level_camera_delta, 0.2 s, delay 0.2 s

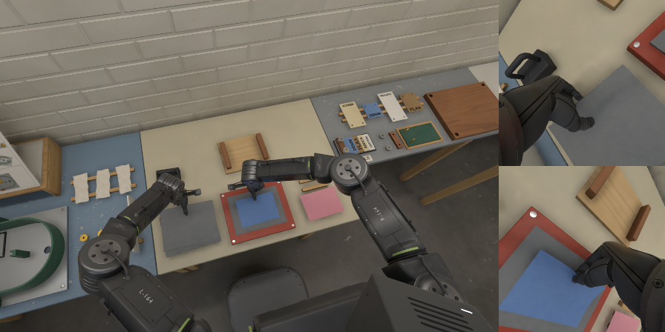R 68 966 303, 22 82 -53, -4 55 83, 0, tips 14 32 106, 15 43 106, 5 37 56, -8 35 50, -18 34 45. L -187 967 251, 13 83 -55, 19 -56 -81, 19, tips 13 -18 105, 13 -61 105, 5 -36 62, -8 -33 55, -18 -32 50. Base. Camera 1830, 4 91 41, 100 -5 0

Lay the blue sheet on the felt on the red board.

R500501501512500503501t499504498i499497498m500500501r500500501l500500500 L500500500500500500493t500495500i500505500m499500500l500500500 B500500500
